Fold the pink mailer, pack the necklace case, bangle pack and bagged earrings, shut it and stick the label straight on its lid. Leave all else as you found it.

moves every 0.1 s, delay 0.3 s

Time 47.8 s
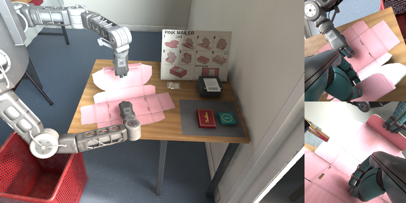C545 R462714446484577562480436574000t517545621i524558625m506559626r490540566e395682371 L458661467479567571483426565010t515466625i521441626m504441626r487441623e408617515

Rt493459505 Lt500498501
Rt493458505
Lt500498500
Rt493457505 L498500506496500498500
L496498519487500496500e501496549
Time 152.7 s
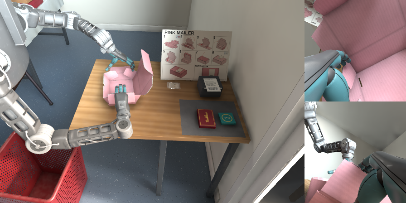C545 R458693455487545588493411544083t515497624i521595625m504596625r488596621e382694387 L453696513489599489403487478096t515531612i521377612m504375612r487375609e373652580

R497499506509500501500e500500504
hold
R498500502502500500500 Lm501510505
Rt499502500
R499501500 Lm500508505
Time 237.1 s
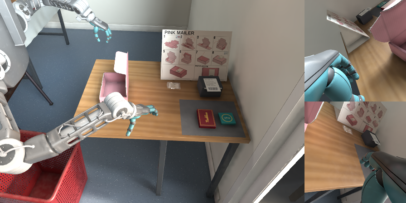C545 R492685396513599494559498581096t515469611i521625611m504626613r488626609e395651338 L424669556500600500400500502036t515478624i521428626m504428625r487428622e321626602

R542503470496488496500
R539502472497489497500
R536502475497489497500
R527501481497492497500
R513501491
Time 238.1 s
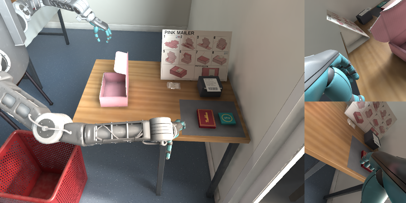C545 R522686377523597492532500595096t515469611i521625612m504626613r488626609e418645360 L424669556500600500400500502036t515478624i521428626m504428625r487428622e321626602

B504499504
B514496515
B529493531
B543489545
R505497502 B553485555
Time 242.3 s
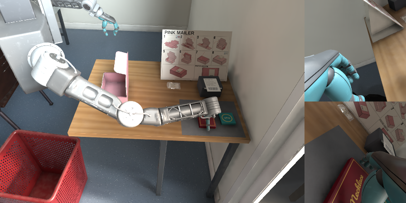C545 R572714435524597500503500600096t515469611i521625612m504626613r488626609e478657388 L433669578500600500404500473036t515478624i521428626m504428625r487428622e321626592

hold
Rt500504503i500493505m500494504r500495504
hold
Rt500504503i500493505m500494504
Ri500494504m500495504r500495504
Rt500502501i500494503m500495503r500495503
Rt500499500i500498501m500495503r500495503
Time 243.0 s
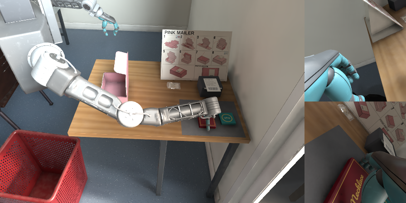C545 R572714435524597499503500600096t515472613i521619616m504620616r488621612e478657388 L433669578500600500404500473036t515478624i521428626m504428625r487428622e321626592

Rt500496497i500501499m500495503r500495503
Ri500502499m500496503
Rm500496503r500496503
Rm500500499r500496503
Rt500504503i500497501m500499500
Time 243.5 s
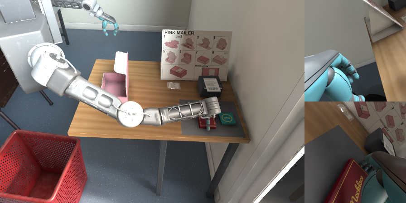C545 R572714435524597499503500600096t515471613i521616618m504613621r488614617e478657388 L433669578500600500404500473036t515478624i521428626m504428625r487428622e321626592

Rt500510506i500494503m500497500
Rt500516508i500490504m500494501
Rt500517507i500489504m500493502r500497501
Rt500517506i500489504m500491503r500494502
Rm500491503
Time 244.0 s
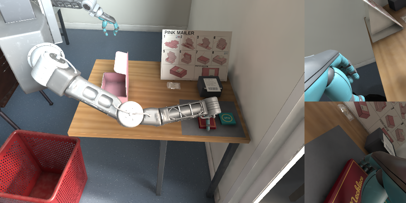C545 R572714435524597500503500600096t515476616i521613619m504611622r488611620e478657388 L433669578500600500404500473036t515478624i521428626m504428625r487428622e321626592

Ri500490504m500490503
Ri500489504r500495501
hold
hold
hold
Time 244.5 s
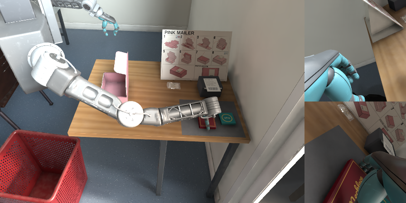C545 R572714435524597499503500600096t516480619i521611621m504609624r488609620e478657388 L433669578500600500404500473036t515478624i521428626m504428625r487428622e321626592

R500495500
R500486500500500500500t498513503
R500473500
R501463499
R501456500t495512502i500487504
R501457500e504485491
R500473500
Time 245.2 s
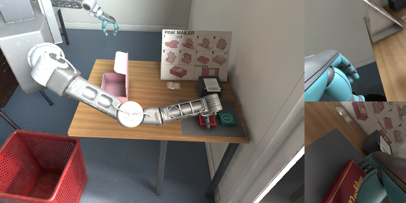C545 R572709435524597499503500600096t517481620i521611621m504610624r488609620e478656386 L433669578500600500404500473036t515478624i521428626m504428625r487428622e321626592

R500490500
Rt495510502r501494502
hold
B499500499
Rr500492502 B496502491
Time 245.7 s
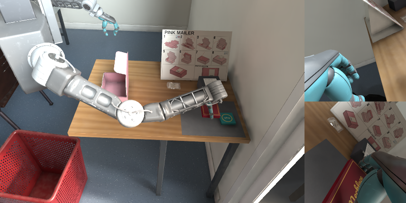C545 R572693435524597499503500600096t517481619i521611621m504610624r488609620e479651382 L433669578500600500404500473036t515478624i521428626m504428625r487428622e321626592

B490506475
B483510458
B477512444
B473513435
B471513430
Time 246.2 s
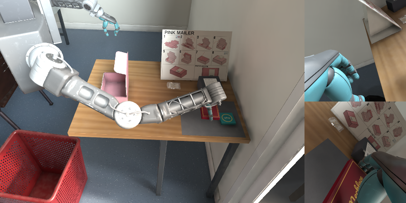C545 R568692426524597498507500600096t516481619i521611621m504610624r488609621e470651376 L436669575500600500403500477036t515478624i521428626m504428625r487428622e325626595

B471511432
Rt495509502i500487504m501490501r501492502 B474509439
B479506452
B486503467
B494501485
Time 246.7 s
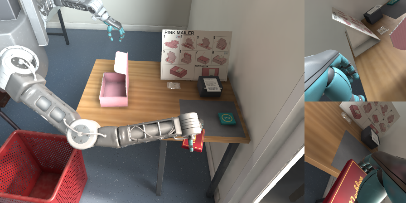C545 R542693384523597493528500596096t516481619i521611621m504610624r488609621e439651357 L445669558500600500400500499036t515478624i521428626m504428625r487428622e340626601

hold
R502499501
hold
hold
hold
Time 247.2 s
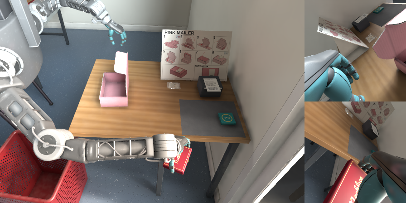C545 R527693366523597491538500593096t515480619i521610621m504609624r488609621e422651349 L448669548500600500400500509036t515478624i521428626m504428625r487428622e348626602

hold
hold
R483499513500497500500t497509502i499488504
R465498526500495500500
R455499532500493500500
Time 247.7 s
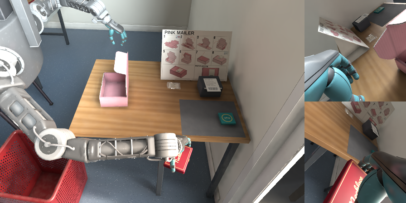C545 R527693366522597491538500593096t515480619i521610621m504609624r488609621e422651349 L448669548500600500400500509036t515478624i521428626m504428625r487428622e348626602

R455498532500493500500
R457497533500493500500
R457497533501493501500
R457498532501493501500
R457498532501493501500
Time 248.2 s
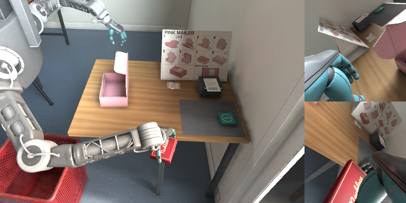C545 R509692379524597492529501596096t515480619i521610621m504609624r488608621e406655337 L448669548500600500400500509036t515478624i521428626m504428625r487428622e348626602

R457498533501493500500
R457497533500493500500e482489486
R457498532500493501500t498510502r500492502
R457498532500493501500
R457497532501493500500
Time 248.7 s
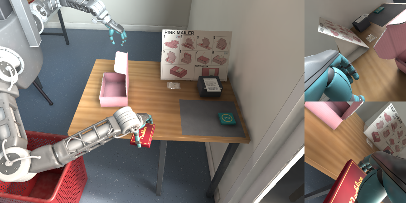C545 R488691394524597495518500598096t515480619i521610621m504609624r488608621e397653331 L448669548500600500400500509036t515478624i521428626m504428625r487428622e348626602

R457497532501493500500
R457498532501493501500
R458498532500493501500
R458497532500493500500
R460498530500494500500
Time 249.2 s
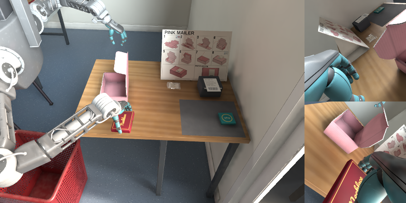C545 R465689410525597498506500600096t516480618i521610621m504609624r488608621e390648325 L448669548500600500400500509036t515478624i521428626m504428625r487428622e348626602

R474499519501496501500
R491499507
hold
hold
hold
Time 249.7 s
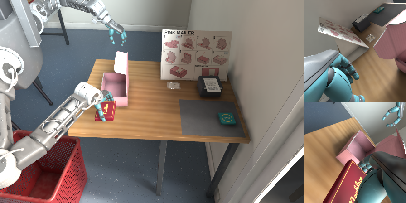C545 R445689425524597501495500600096t516480618i521610621m504609624r488608621e389649325 L448669548500600500400500509036t515478624i521428626m504428625r487428622e348626602

hold
hold
R501499501
hold
hold
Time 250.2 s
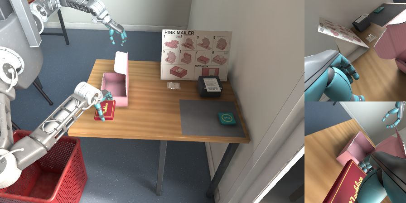C545 R445688425524597502495500600096t516480618i521610621m504608624r488608621e389649325 L448669548500600500400500509036t515478624i521428626m504428625r487428622e348626602

hold
R500501518
R501502537
R501501549
R501501548
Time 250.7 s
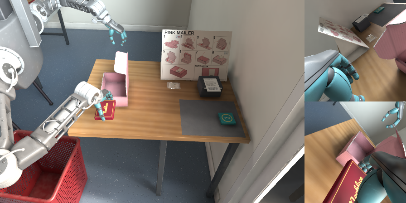C545 R445688425524597501495500600096t516480618i521610621m504608624r488608621e389650326 L448669548500600500400500509036t515478624i521428626m504428625r487428622e348626602

R500501545
R500501545
R500501547t496509502r501492502
R501501547
R500501546
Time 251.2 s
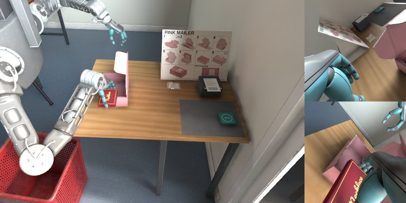C545 R445689449524597501495500600096t516480618i521610621m504608624r488608621e403668344 L448669548500600500400500509036t515478624i521428626m504428625r487428622e349626602

R500502544
R500505541
R501509535
R502517523
R503525512
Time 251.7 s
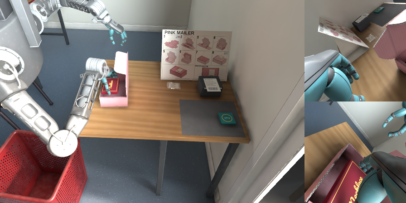C545 R445691475524597501495500600096t516480618i521610622m504608624r488608621e416677370 L448669548500600500400500509036t515478624i521428626m504428625r487428622e349626602

R504530506
R503531505
R503530504
R503527503
R502521501
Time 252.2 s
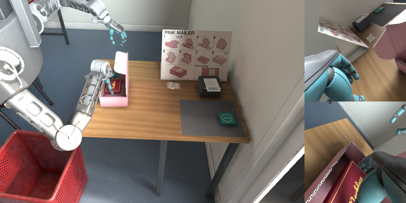C545 R446704483524597501495500600096t516480618i521610622m504608624r488608621e414681376 L448669548500600500400500509036t515478624i521428626m504428625r487428622e348626602

R501515501
R500508500
hold
Rt496510503i500490503
R499502500499500500500
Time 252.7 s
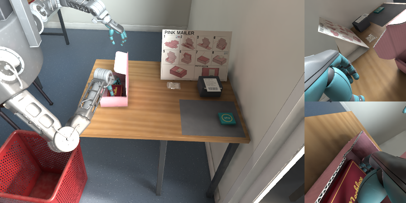C545 R447713484524597502495499600096t516479618i521610621m504608624r488607621e411683376 L448669548500600500400500509036t515478624i521428626m504428625r487428622e348626602

R500500500500500500500
hold
hold
hold
R500500500
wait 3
Rm500493502r500493502
Rt498505502i500496502m500496501r500497501
Rt500499500i500501500m500500499r500501500
Rt500498498i500502498m500502498r500502499
Rt504496497i500503497m500504497r500503498
Rt501495497i500505496m500508495r500508495
Rt497497497i500506496m500508494r500508494
Rt497500499i500504498m500506496r500507495
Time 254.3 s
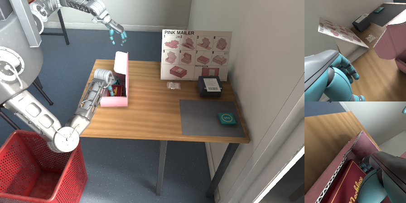C545 R447713484524597502495499600096t516476617i521612620m504610623r488610620e411683375 L448669548500600500400500509036t515478624i521428626m504428625r487428622e348626602

Rt498502501i500501500m500502499
Rt500502501
hold
hold
R500498500i500499501m500499501r500500501
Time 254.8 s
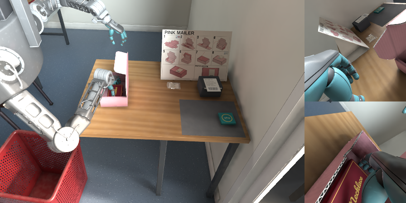C545 R447713484524597502495499600096t515475616i521618617m504619618r488619614e411683375 L448669548500600500400500509036t515478624i521428626m504428625r487428622e348626602

R499488499499500500500t500509506i500488507m500488507r500489507
R498476497t500512507i500488507m500488507r500488507
R496465495499499500500i500488506m500488506r500487506
R495460492t500509504m500495502r500495502
R495461487499500500500t500503501i501500500m500501500r500496501
R495468479t500509502i500497501m500498500
